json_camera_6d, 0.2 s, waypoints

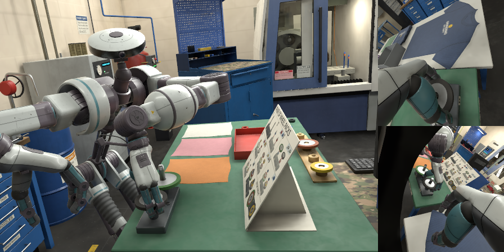R -290 179 656, 11 96 27, 80 -25 55, 58, tips 21 18 154, 30 97 155, 6 97 155. L -124 232 931, 7 87 49, -47 -40 79, 76, tips 22 -4 154, 30 -102 154, 6 -99 154. Base. Camera 546, -11 -95 -28
{"right": {"position": [-0.290, 0.179, 0.656], "rotation": [-0.596, -0.157, 0.788, 0.796, -0.245, 0.553], "gripper": 0.058, "thumb": [0.021, 0.018, 0.154], "index": [0.030, 0.097, 0.155], "middle": [0.006, 0.097, 0.155]}, "left": {"position": [-0.124, 0.232, 0.931], "rotation": [-0.881, 0.283, -0.379, -0.468, -0.403, 0.787], "gripper": 0.076, "thumb": [0.022, -0.004, 0.154], "index": [0.030, -0.102, 0.154], "middle": [0.006, -0.099, 0.154]}, "base": [0.000, 0.000, 0.000]}

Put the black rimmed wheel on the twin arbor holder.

{"right": {"position": [-0.290, 0.179, 0.656], "rotation": [-0.596, -0.156, 0.788, 0.796, -0.245, 0.553], "gripper": 0.059, "thumb": [0.022, 0.018, 0.154], "index": [0.030, 0.097, 0.155], "middle": [0.006, 0.097, 0.155]}, "left": {"position": [-0.124, 0.237, 0.933], "rotation": [-0.880, 0.285, -0.379, -0.469, -0.401, 0.787], "gripper": 0.060, "thumb": [0.024, -0.024, 0.154], "index": [0.030, -0.087, 0.153], "middle": [0.006, -0.095, 0.153]}, "base": [0.000, 0.000, 0.000]}
